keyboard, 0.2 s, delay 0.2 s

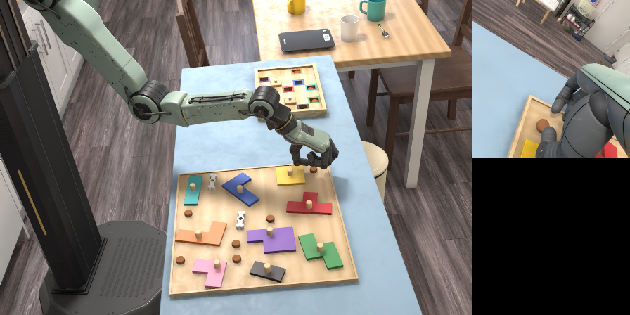R 133 1019 1241, 2 100 0, 99 -2 -14, 13, tips 22 33 129, 23 79 130, 8 52 90, -13 48 79. Base. Camera 1848, -5 61 79, 100 9 0

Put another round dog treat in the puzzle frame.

> f2
